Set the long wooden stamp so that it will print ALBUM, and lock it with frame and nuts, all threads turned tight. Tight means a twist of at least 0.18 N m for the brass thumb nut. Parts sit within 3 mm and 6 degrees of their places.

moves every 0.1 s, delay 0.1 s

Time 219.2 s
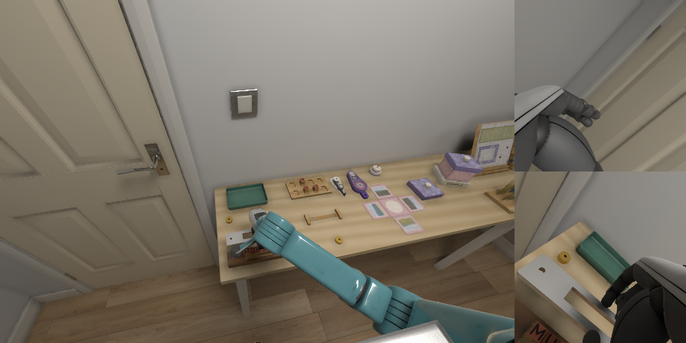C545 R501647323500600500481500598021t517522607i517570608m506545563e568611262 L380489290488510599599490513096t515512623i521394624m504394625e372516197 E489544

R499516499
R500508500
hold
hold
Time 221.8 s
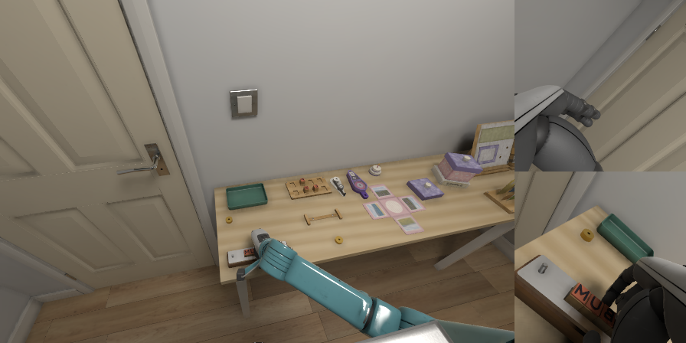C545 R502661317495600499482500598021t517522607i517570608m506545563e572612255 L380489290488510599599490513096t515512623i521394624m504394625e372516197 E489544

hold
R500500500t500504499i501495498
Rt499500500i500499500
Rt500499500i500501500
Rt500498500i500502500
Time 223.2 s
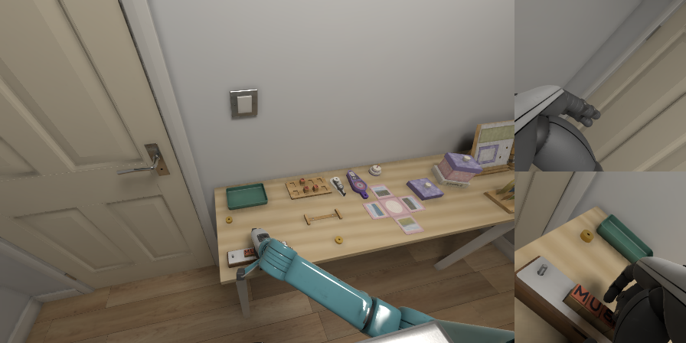C545 R502660317495600499482500598031t515515607i516579608m507543571e572612255 L380489290488510599599490513096t515512623i521394624m504394625e372516197 E489544

R500483500m500501503
R499489500m500500501
R500495500m500500499
hold
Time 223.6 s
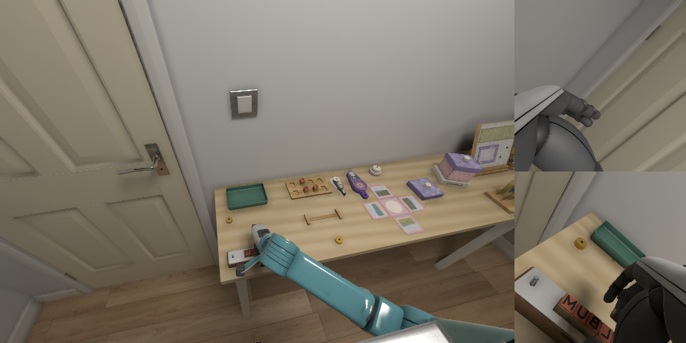C545 R502654317495600499482500598031t515515607i516579608m507544575e572612255 L380489290488510599599490513096t515512623i521394624m504394625e372516197 E489544

R500500500
hold
Rt501500501i500501502
Rt502496508i500507510m499501511
Rt502487515i502517516m498514535
Rt499478514i506523513m499537547
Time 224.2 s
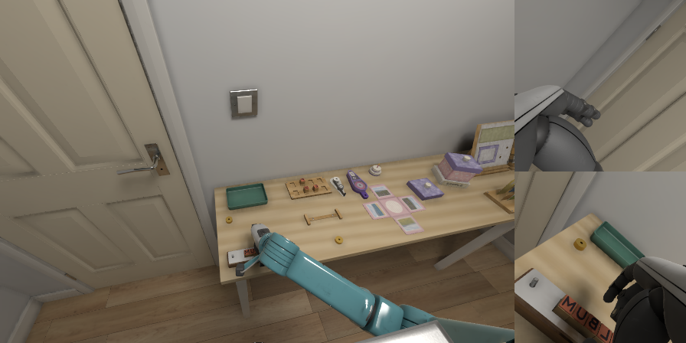C545 R502654317495600499482500598036t517513612i516583615m506544581e572612255 L380489290488510599599490513096t515512623i521394624m504394625e372516197 E489544

Rt498478508i507518506m501557538
Rt499486502i506506502m502545518
Rt499495500i503502500m501527503
Rt500498499m500513499
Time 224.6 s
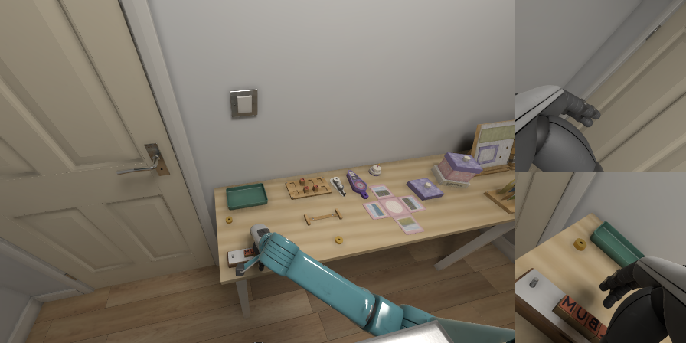C545 R502654317495600499482500598096t516489623i523604625m506597626e572612255 L380489290488510599599490513096t515512623i521394624m504394625e372516197 E489544

Ri501502499
Rm500504500
Li501500500
Li502500500m501500500
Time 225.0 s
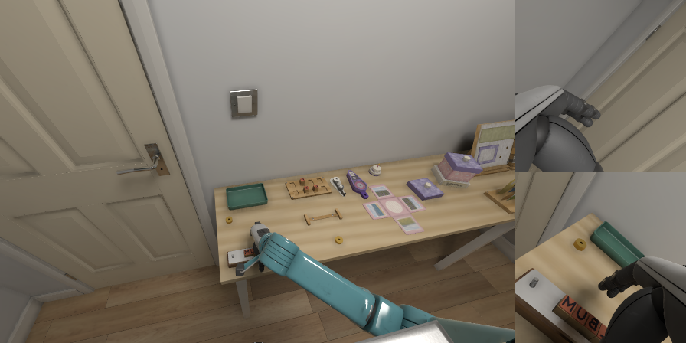C545 R502654317495600499482500598096t516488623i524602625m506606625e572612255 L380489290488510599599490513096t515512623i521394624m504394625e372516197 E489544

Lm502500500
Li502500500
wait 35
L499502501499500500500
L498507504497502499500
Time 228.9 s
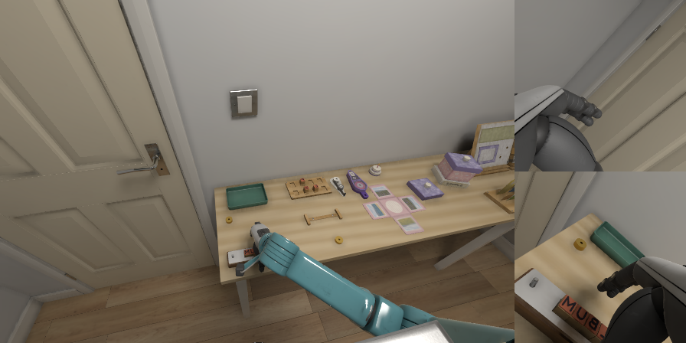C545 R502654317495600499482500598096t516488623i524602626m506606625e572612255 L380490290488510599599490513096t515512623i524395624m506394625e372516197 E489544

L495515509493504498500
L492524514489506498500
L492533519485508498500
L493542523482511497500
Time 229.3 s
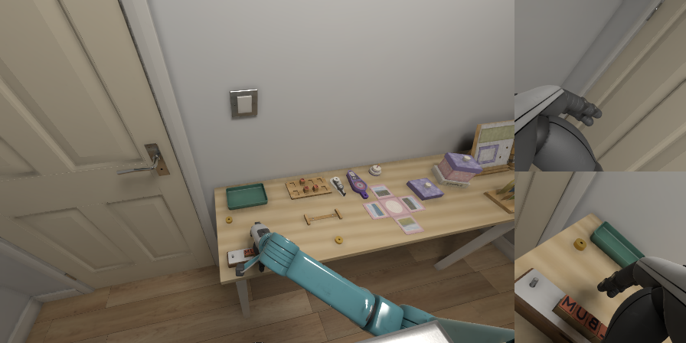C545 R502654317495600499482500598096t516488623i524602625m506606625e572612255 L378500296497526597599488506096t515512623i524395624m506394625e369522200 E489544

L495550525480515496500
L499558527480519496500
L504565528480523495500
L511570528480527495500
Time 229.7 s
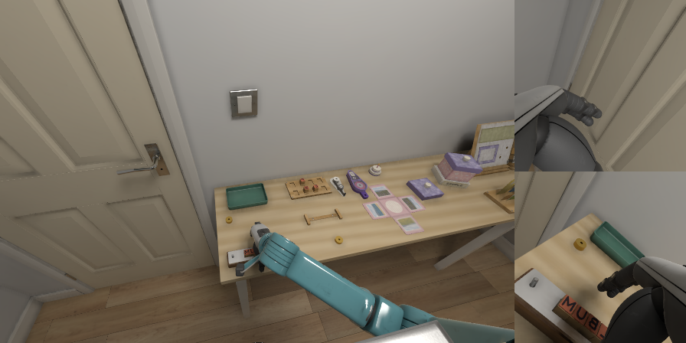C545 R502654317495600499482500598096t516488623i524602625m506606625e572612255 L378522305520549585598483487096t515512623i524395624m506394625e367532205 E489544

L517571528482530497500e500539522
L522571527486531500500e503542522
L528571527491532502500e507545524
L535571525494534503500e511546525
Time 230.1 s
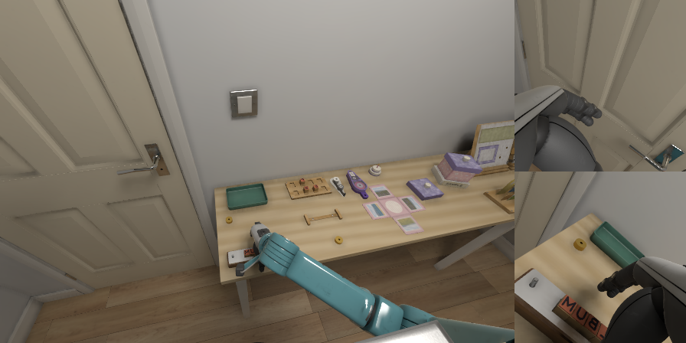C545 R502654317495600499482500598096t516488623i524602625m506606625e572612255 L389558317556566550580472447096t515512623i524395624m506394625e367555218 E489544

L542569523497534504500e515544525
L548567520500534504500e518542525
L553563517503534504500
L557559513505533504500
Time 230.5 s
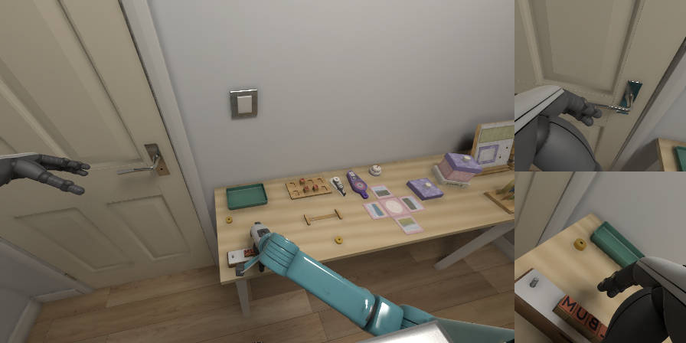C545 R502654317495600499482500598096t516488623i524602625m506606625e572612255 L410587325569570516545475414096t515512623i524395624m506394625e375573228 E489544

L559553510507531504500
L559546507508528504500
L556540504508525503500
L552534501509523502500
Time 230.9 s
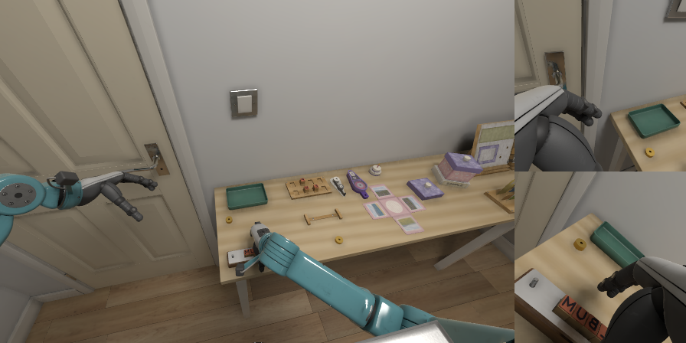C545 R502654317495600499482500598096t516488623i524602625m506606625e572612255 L435607327568573493505486401096t515512623i524395624m506394625e386586237 E489544

L547527499509520502500
L540521498508516502500
L532516499506512501500
L523511499504509501500
